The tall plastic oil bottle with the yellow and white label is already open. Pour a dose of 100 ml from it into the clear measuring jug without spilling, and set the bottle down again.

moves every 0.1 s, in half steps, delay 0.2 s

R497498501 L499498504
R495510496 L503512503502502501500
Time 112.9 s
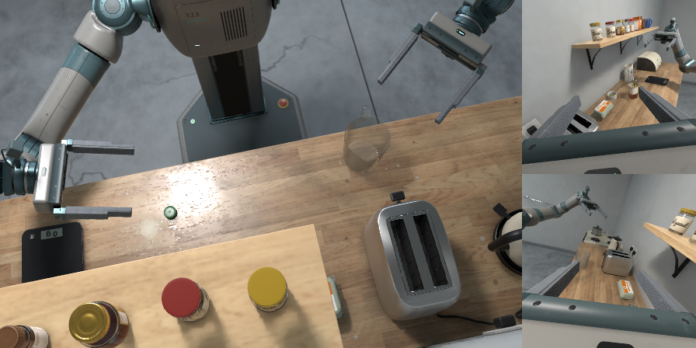C570 R420743339596528505509487401128e335797376 L558739377437527427424499565128e617771494

R491530484504500501500 L509534505506504500500
R482556466505502504500 L516566508512508502500
R474580451507502504500 L523592512518510504500
R468600440508504507500 L531612519520514505500
R462612436508502507500 L539622528521518505500
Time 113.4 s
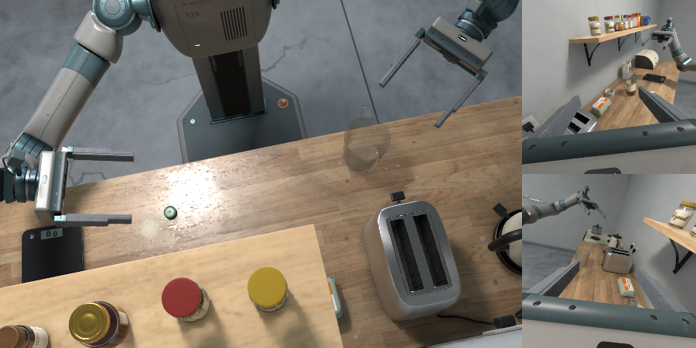C570 R418750335596529505508489401128e335800377 L560748377434530431427494568128e616767499

R459616433508504507500 L545626536520520505500
R457620435508502507500 L549626542520522505500
R459620435508502507500 L549624548516524503500
R460622438506502506500 L549620555514526503500
R464624439506502506500 L549618561509526503500
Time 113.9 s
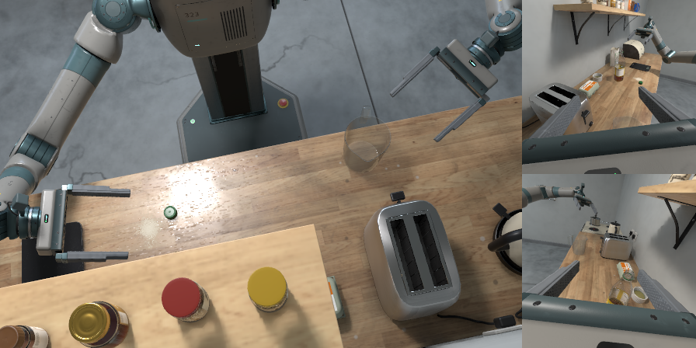C570 R411771323595532505507495400128e334806380 L568771383425535444436483575128e615761505

R468626440504502506500 L550616564508528503500
R474622445504502506500 L551616562503530503500
R483616450e528524493 L550618559499534502500
R491598459 L545624553494536500500
R496576467501502503500 L541628546489536496500
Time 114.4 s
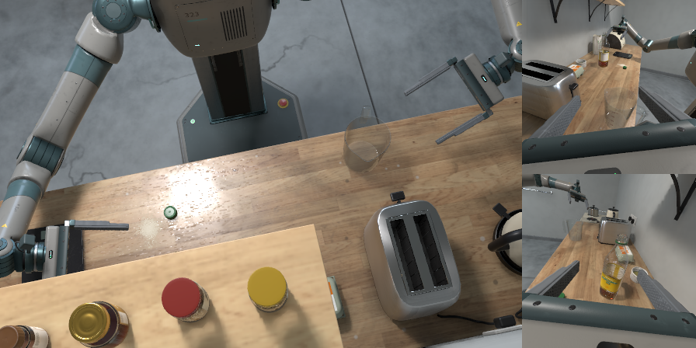C570 R405796310593535506507499400128e335811381 L579795394415535461451478584128e615763504

R498550480 L535632533485536495500
R499526491 L529634520481538494500
L521630507479536493500
L515622494478532490500
L507602486480526491500
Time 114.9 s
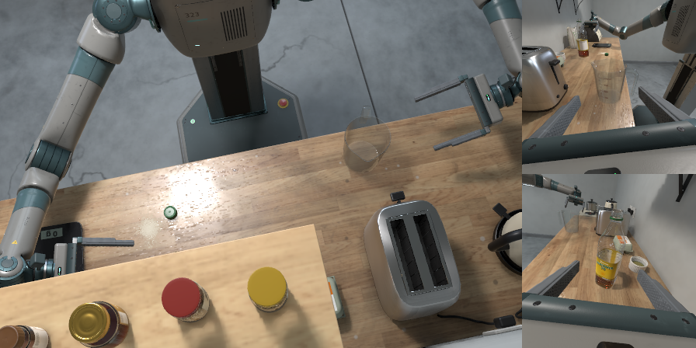C570 R404809305593536506506500400128e339815381 L588821401408534479474487596128e616779494

L501580484484520490500
L498552487490514492500
hold
hold
hold
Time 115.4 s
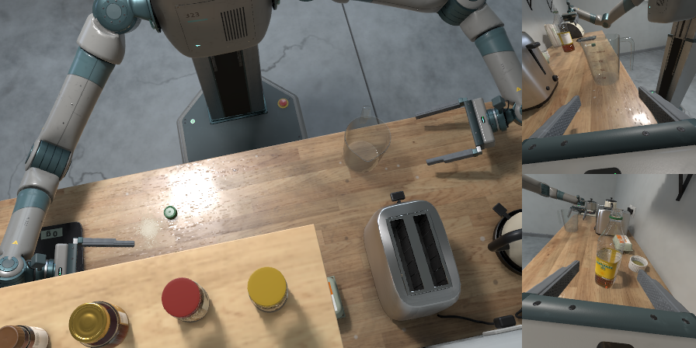C570 R404809304593536505506500400128e339815381 L589839399407536490489500599128e614796481

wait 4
R497498503 L497496503
hold
hold
hold
R501500503
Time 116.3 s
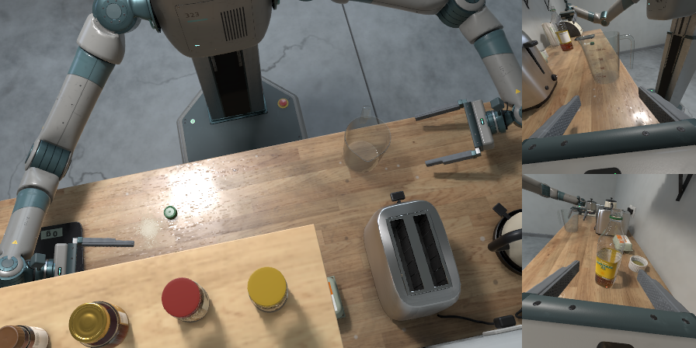C570 R404809305593536505506500400128e339815381 L589839398408537490490500599128e614797480

R520508503
R547518503
R579530504
R604540506
R620548507
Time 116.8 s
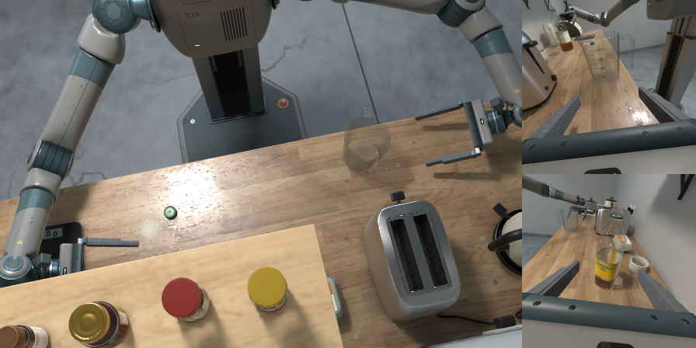C570 R408811305593536505506500400128e340816381 L589839398408537490490500599128e614797480

R624548508
R611544508
R594534509500500500500e555534493
R574528506 Le500498494
R557522507
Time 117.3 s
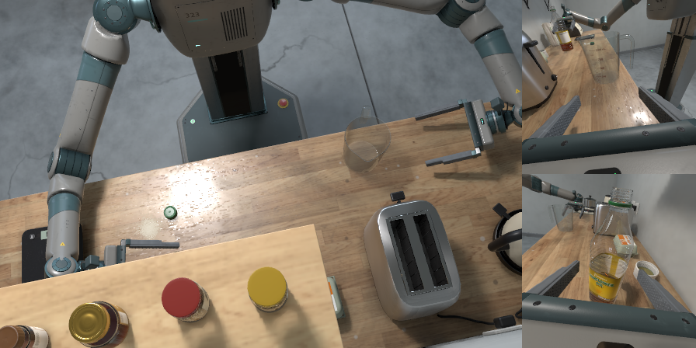C570 R431820305593536506506500400128e350824380 L589839398408537490490500599128e614797480

R537514504
hold
hold
R499498502500500500460
R497498501500500500460
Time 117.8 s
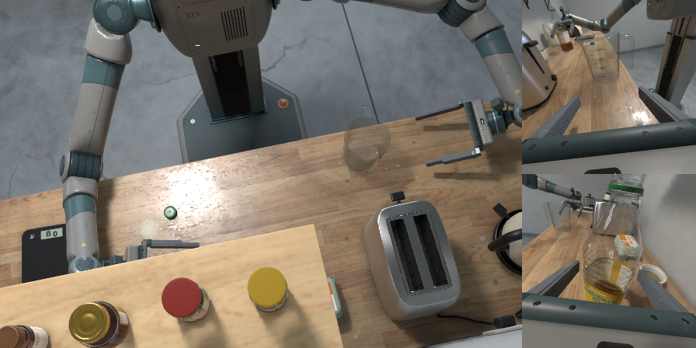C570 R441824306593537506506500400128e356828380 L589839398408537490490500599128e614796480

R497498501500500500460
R497498501500500500460
R497498501498500499460
R497498501498500499490
R497498501500500500490
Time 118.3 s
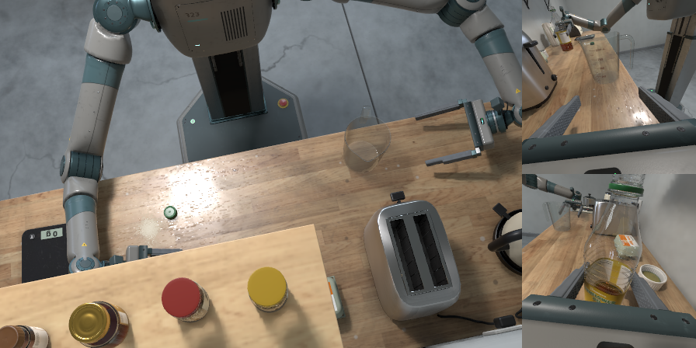C570 R441824306593537506506500400084e356828379 L589839399408537490490500599128e614796480

R497498501500500500490
hold
hold
hold
hold
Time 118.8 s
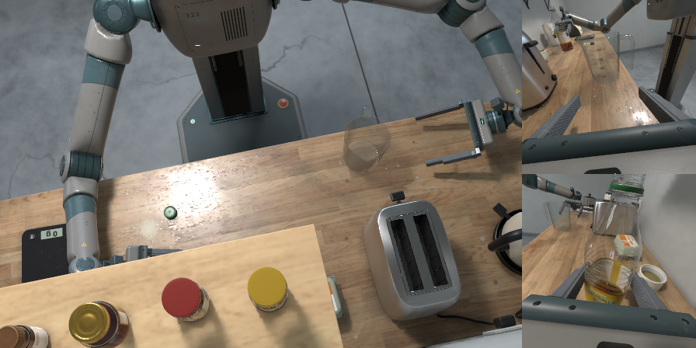C570 R441824306593537506506500400083e356828379 L589839398408537490490500599128e614796480

R505486510
R512474521
R526462541502498501500
R538458557506494500500
R549458578515486501500
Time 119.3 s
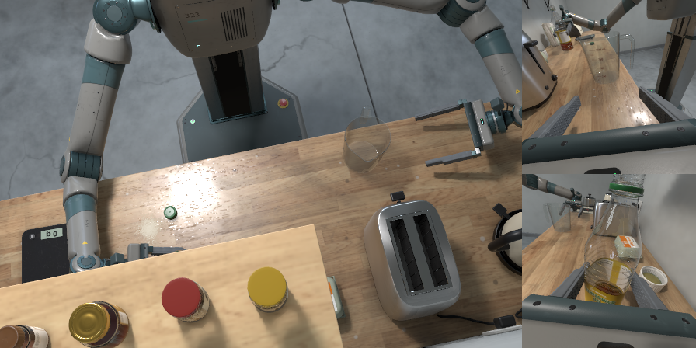C570 R443822308593537506506500400083e356828380 L589839398408537490490500599128e614796480

R558462591524480504500
R561466599533476507500
R561470601539476511500
R561474605540476512500
R562476610542476514500
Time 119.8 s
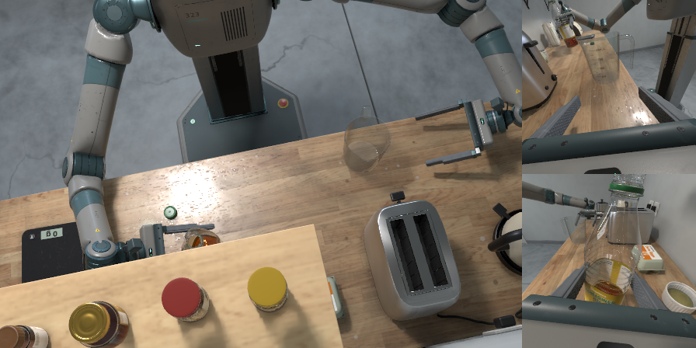C570 R455815325590538523518518403083e360827378 L589839398408537490490500599128e614796480

R565478613541476516500e557500481
R566478616540476518500
R569480621540476518500
R572480624540476520500
R573480626540476520500
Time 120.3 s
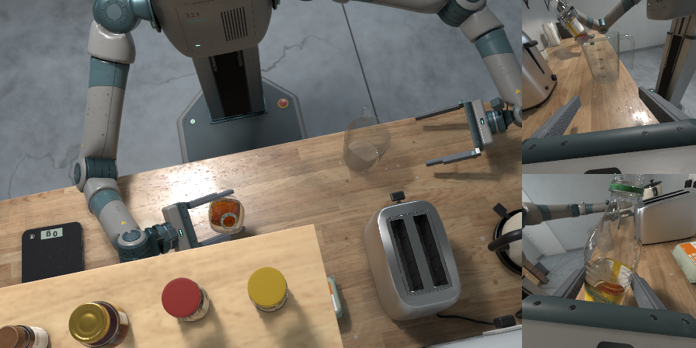C570 R469811348580537548529547416083e370827375 L589839398408537490490500599128e614796480

R575480627537476521500
R575478627537476523500
R575478627536476525500
R575478627535476527500
R575478627533476526500
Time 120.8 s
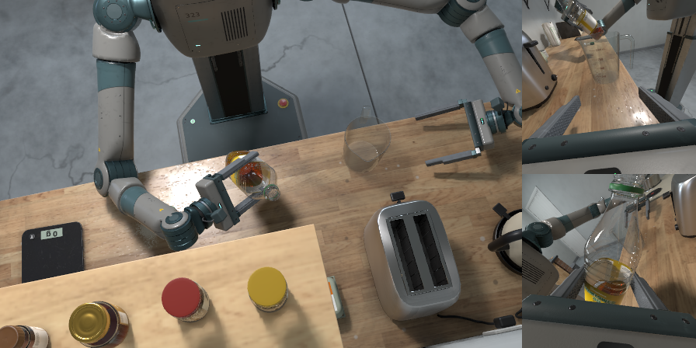C570 R483808370566533568532569435083e381828373 L589839398408537490490500599128e614796480

R576478625533478528500
R574478624533478528500
R574476624532478530500e607502513
R574474623530478531500
R572474618528478531500
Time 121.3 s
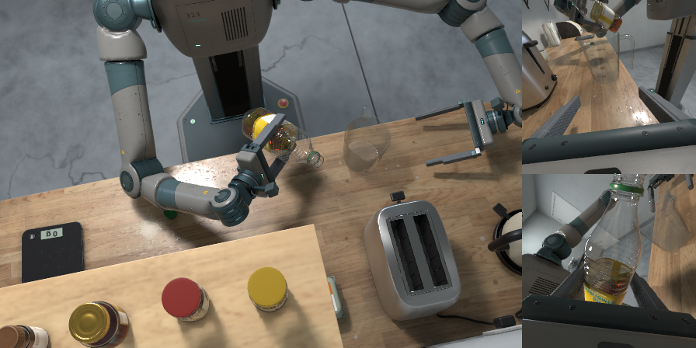C570 R499804396548526584525588459083e399828373 L589839398408537490490500599128e614796480

R566474609526480530500
R557476593523482527500
R548476577519484524500
R536480561514488520500
R525484544512492515500
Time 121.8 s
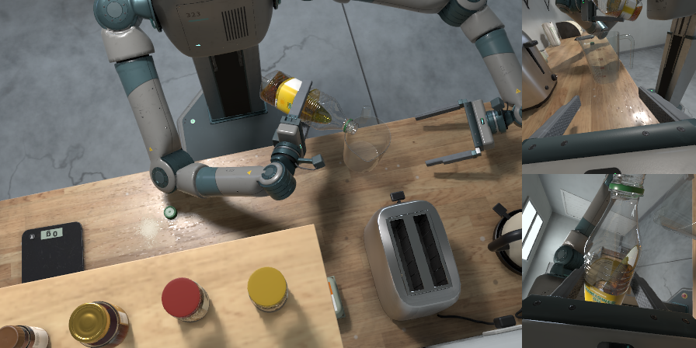C570 R513799417530517594511597479083e419828376 L589839398408537490490500599128e614796480

R514490528
R506494515502498505500
hold
hold
hold
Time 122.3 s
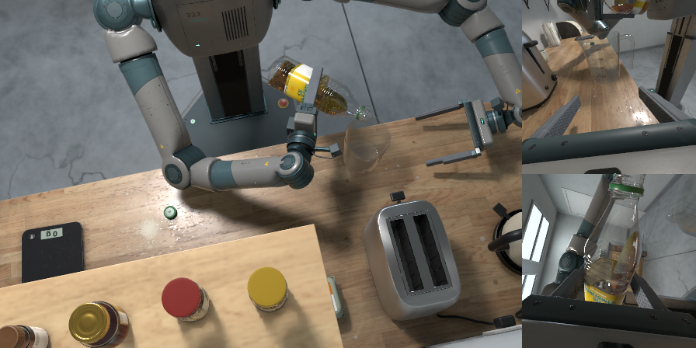C570 R518797424524513596503599485083e427826378 L589839398408537490490500599128e614796480

R493506502503500503500
R491514501506500506500
R491524501509500511500
R494526500510500514500
R497528501510500514500
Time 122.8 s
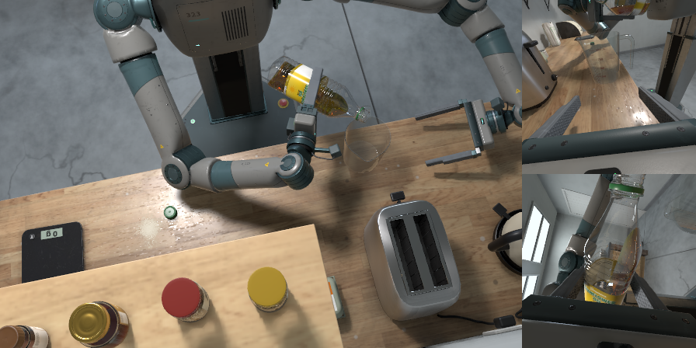C570 R517799424524512596501599487083e427827379 L589839398408537490490500599128e614796480

R497526501510500514500
R499516502508500513500
R499506502507500511500
R499498502505500510500
R497494501
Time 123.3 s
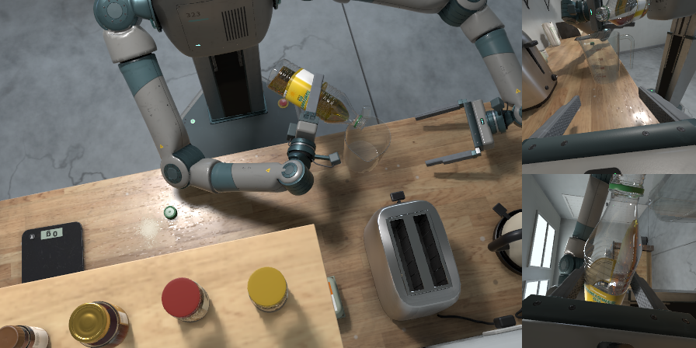C570 R517804424523508597492599494083e426830380 L589839398408537490490500599128e614796480

hold
R497494501
hold
hold
hold
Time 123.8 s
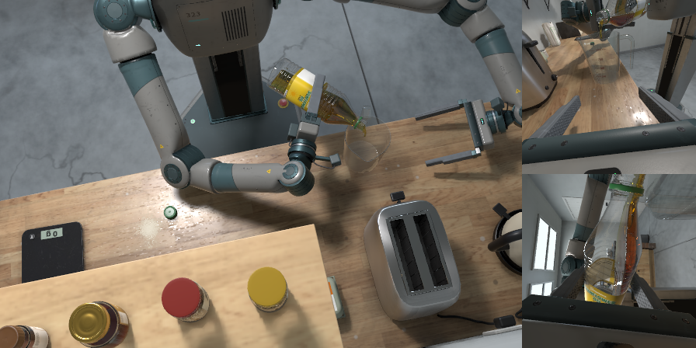C570 R517804424523507597488599496083e426830380 L589839398408537490490500599128e614796480

hold
hold
hold
hold
R497498503502500501500
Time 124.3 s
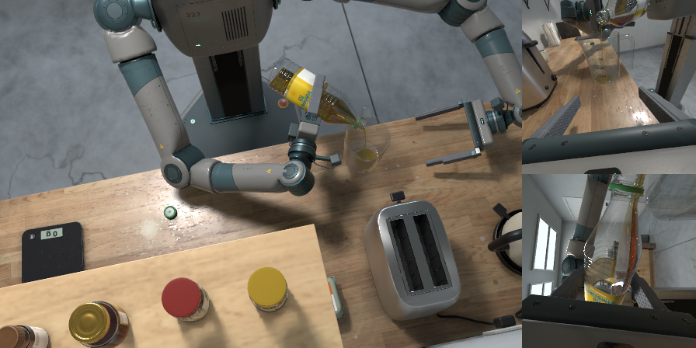C570 R518804424523507597488599496083e426830380 L589839398408537490490500599128e614796480

hold
hold
hold
hold
hold
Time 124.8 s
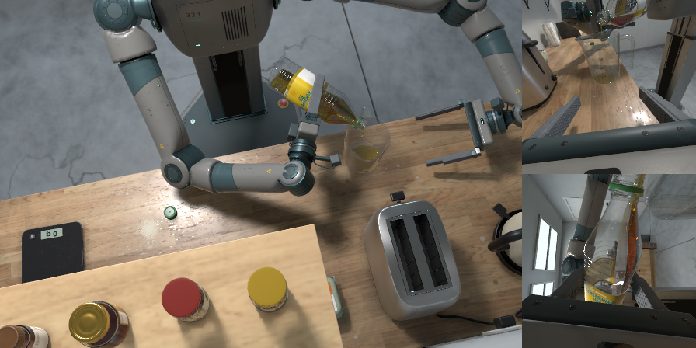C570 R518804424522506597488599496083e426830380 L589839398408537490490500599128e614796480

hold
hold
hold
hold
hold
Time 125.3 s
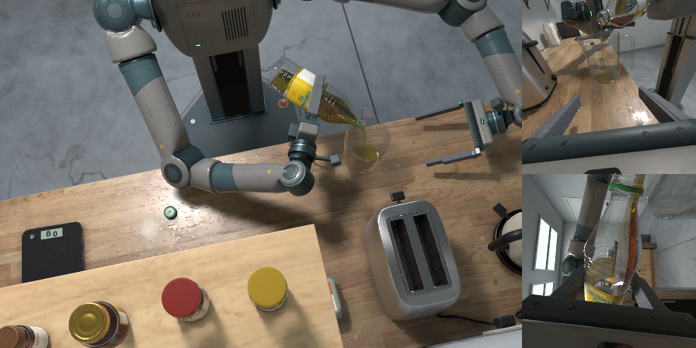C570 R518804424523506597488599496083e426830380 L589839398408537490490500599128e614796480

hold
R497496501
R497494501501500503500
R497492501
R497490501501500503500
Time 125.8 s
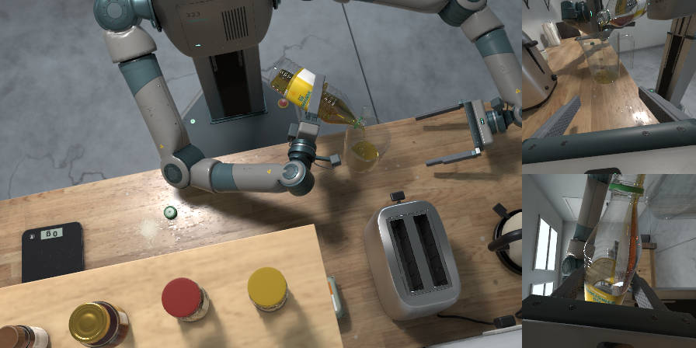C570 R518804424522506597487599497083e426830380 L589839398408537490490500599128e614796480

R497490501501500503500
R497490501503500503500
hold
hold
hold
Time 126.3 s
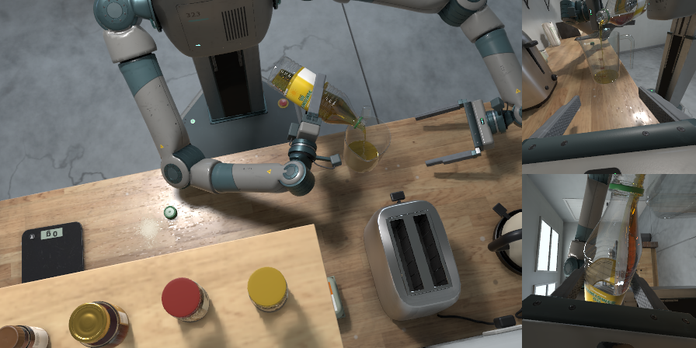C570 R518802424522505597485599498083e426830380 L589839398408537490490500599128e614796480

hold
hold
hold
hold
hold
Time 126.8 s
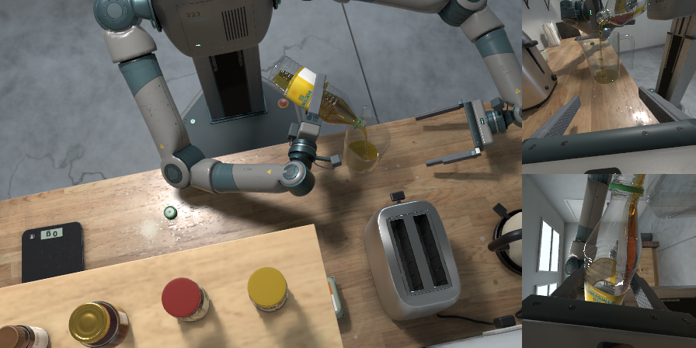C570 R518802424522505597485599499083e426830380 L589839398408537490490500599128e614796480

hold
hold
hold
hold
hold
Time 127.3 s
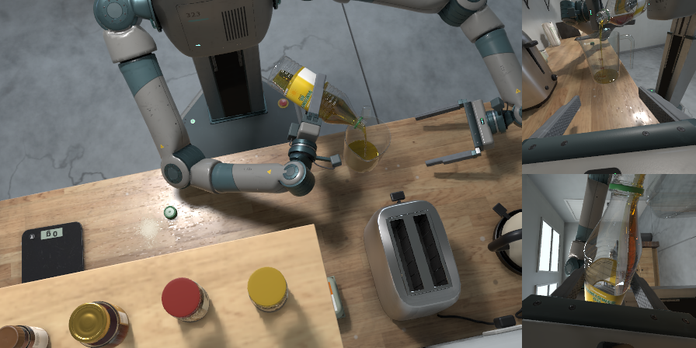C570 R518802424522505597485599499083e426830380 L589839398408537490490500599128e614796480

hold
hold
hold
hold
hold
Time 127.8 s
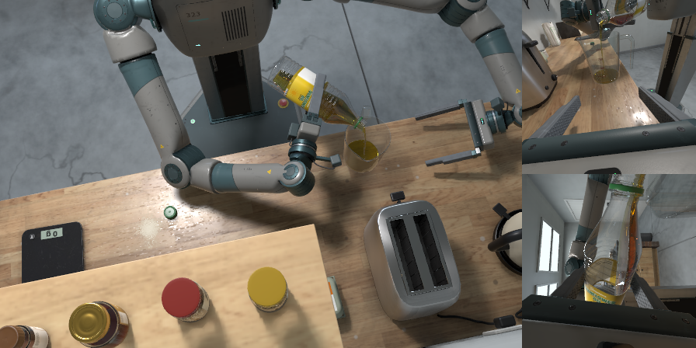C570 R518802424522505597485599499083e426830380 L589839398408537490490500599128e614796480

hold
hold
hold
hold
hold
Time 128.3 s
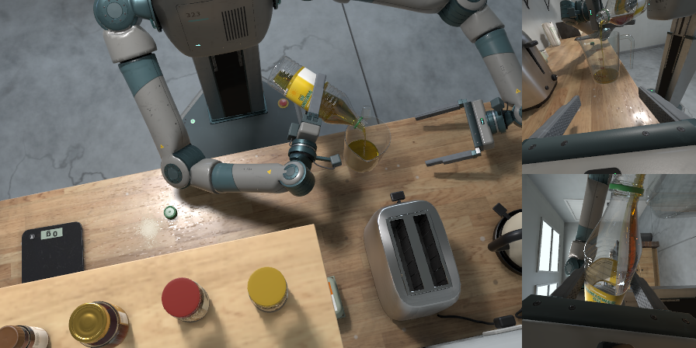C570 R518802424522505597485599499083e426830380 L589839398408537490490500599128e614796480

hold
hold
hold
hold
hold
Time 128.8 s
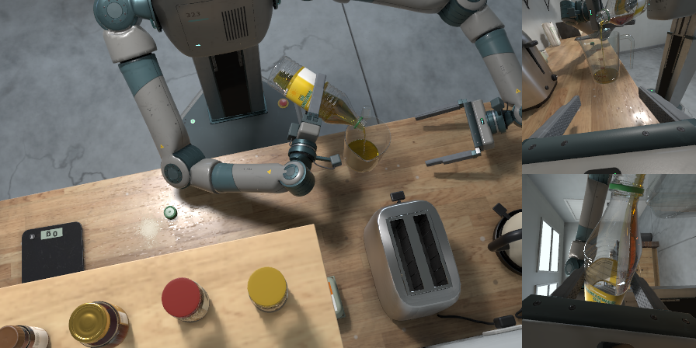C570 R518802424522505597485599499083e426830380 L589839398408537490490500599128e614796480

hold
hold
hold
R497506503494500494500
R494512504490500486500
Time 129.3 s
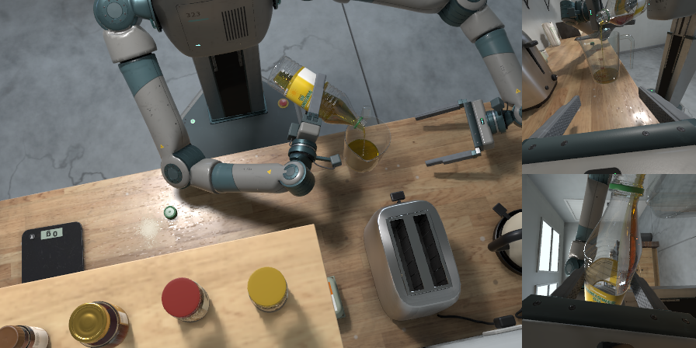C570 R518802424522505597485599499083e426830380 L589839398408537490490500599128e614796480

R494504504487500483500
R494488504486500480500
R495472502486500480500
R497466503487500481500
R497468503491500484500
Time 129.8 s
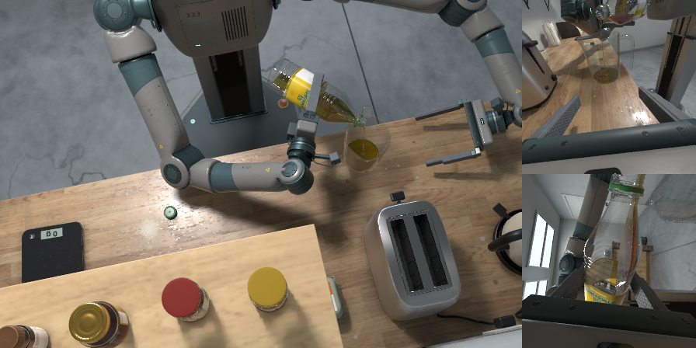C570 R517803424523510597494599491083e426830380 L589839398408537490490500599128e614796480

R497472503493500489500
R497480501
hold
hold
hold
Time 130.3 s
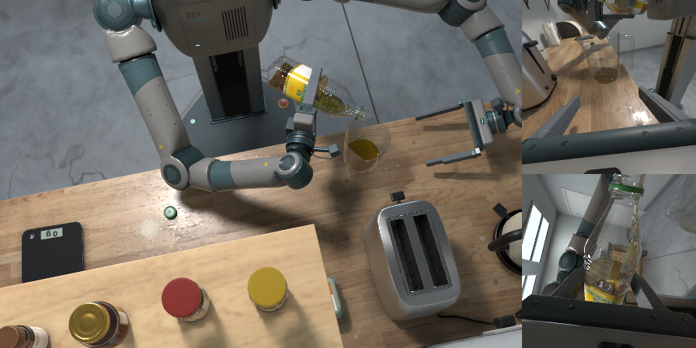C570 R517797424524514596503599485083e427826378 L589839398408537490490500599128e614796480

hold
hold
hold
R487502487496502494500
R474508470493506489500e476508496
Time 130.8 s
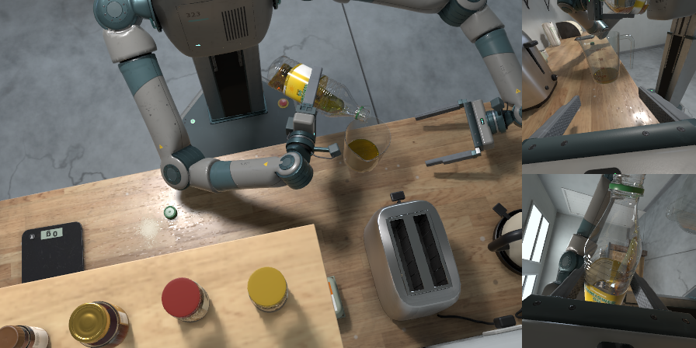C570 R517797424524513596503599485083e427826378 L589839398408537490490500599128e614796480

R461512448487512483500e453512490
R447516431482514477500
R437520413477518473500
R430520400476520471500
R425520390474522470500
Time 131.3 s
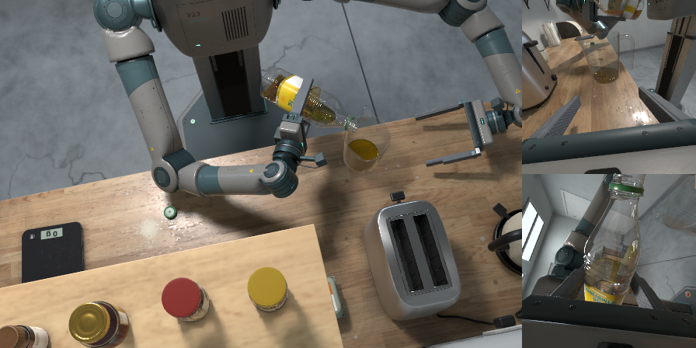C570 R511800416532518593512597477083e420828377 L589839398408537490490500599128e614796480

R422520387472522469500
R421520384470520471500
R422518382469520473500
R422516382469522473500
R422516382469522474500
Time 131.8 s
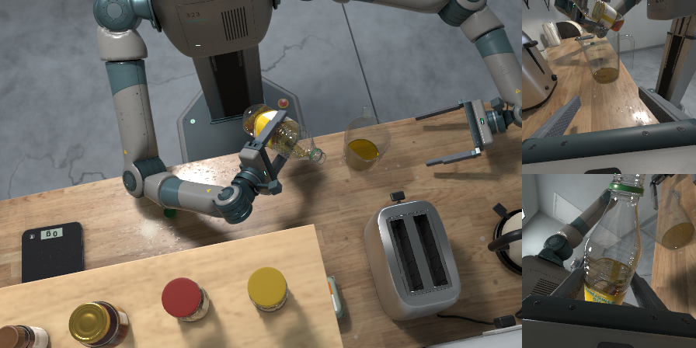C570 R497804393550526583527586456083e400829373 L589839398408537490489500599128e614796480

R420516382468522476500
R421514380466522476500
R421514380465522478500e433496505
R422514381463522477500
R424514383463522479500
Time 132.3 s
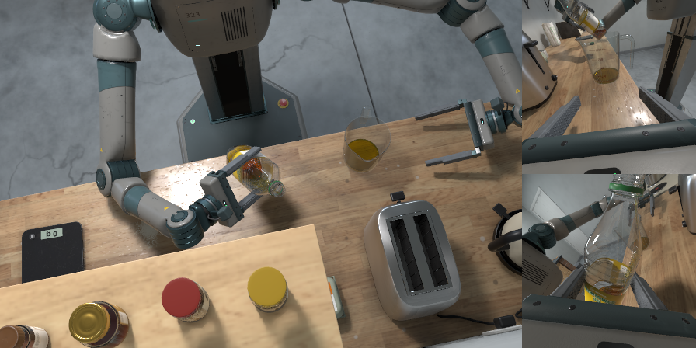C570 R480808366568534565532565432083e379828373 L589839398408537490490500599128e614796480

R424514383462522481500
R425514386462524481500
R428514389462524483500
R431516394462524483500
R432516396461524485500
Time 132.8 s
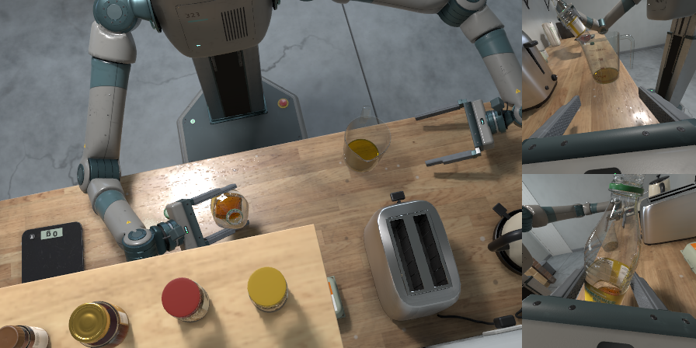C570 R465812342582537543528540413083e367827375 L589839398408537490490500599128e614796480

R435518400460524486500
R436518402460524488500
R436522404463524492500
R434526403467522493500
R439532414477518494500
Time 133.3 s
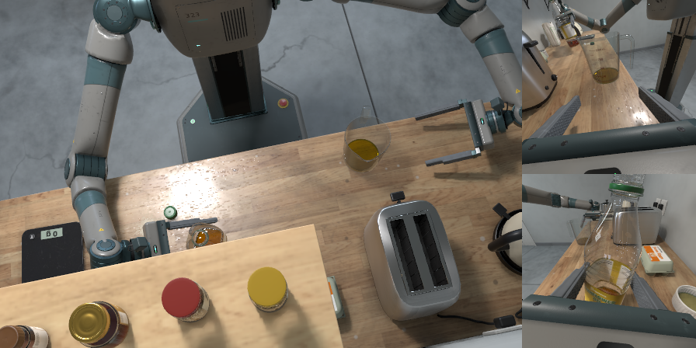C570 R452816321591538518515511402083e358828379 L589839398408537490490500599128e614796480

R445536426486514497500
R459534448
R471530467
R482518483
hold
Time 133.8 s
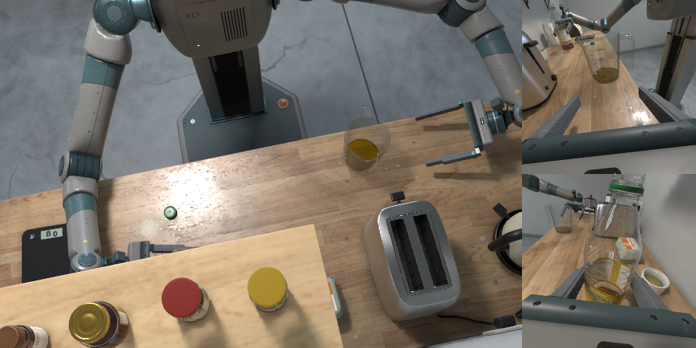C570 R443822308593537506507501400083e356828380 L589839398408537490490500599128e614796480

hold
R497498503498500499500
hold
hold
R497498501
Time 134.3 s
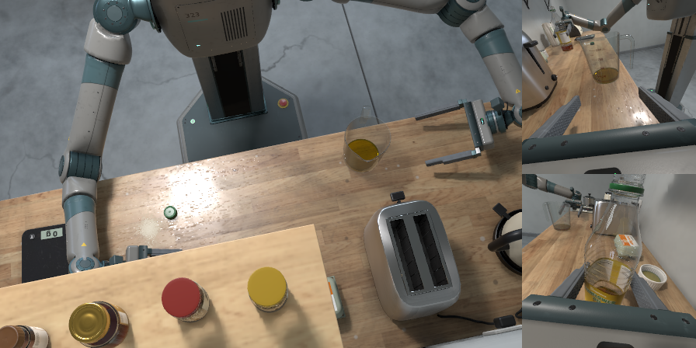C570 R441824306593537506506500400083e356827379 L589839398408537490490500599128e614796480

R497498501500500500540
R497498501500500500540
R497500501500500500537
hold
R489496502
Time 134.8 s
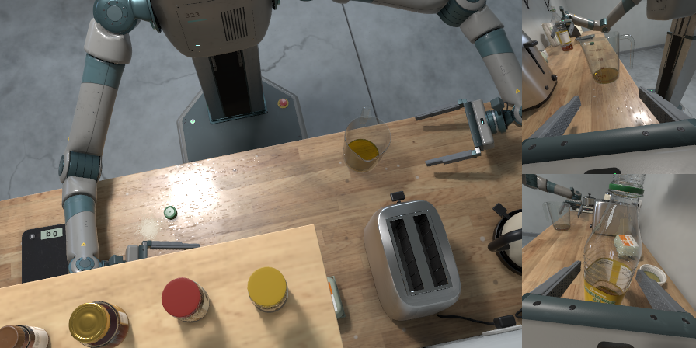C570 R441824306593537506506500400128e356827379 L589839398408537490490500599128e614796480

R472488501
R448478499e483488501
R425468498
R408462496
R396458496
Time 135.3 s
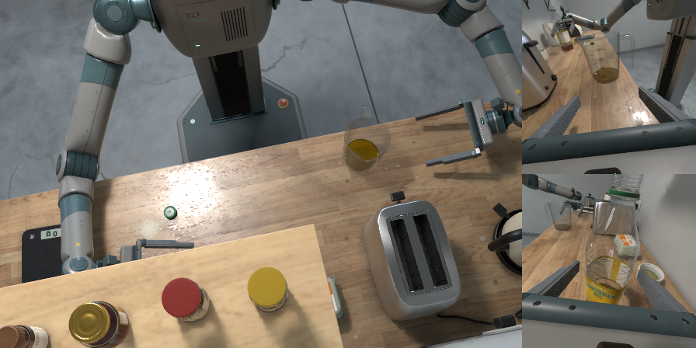C570 R436822306593537506506500400128e354827380 L589839398408537490490500599128e614796480

R394458495
R400460496
R417466497
R435474499
R456482500
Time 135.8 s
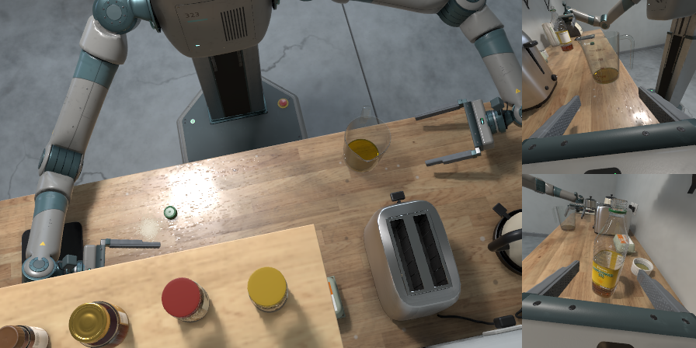C570 R417815305593537506506500400128e345820380 L589839398408537490490500599128e614796480

R475488500
hold
hold
hold
hold
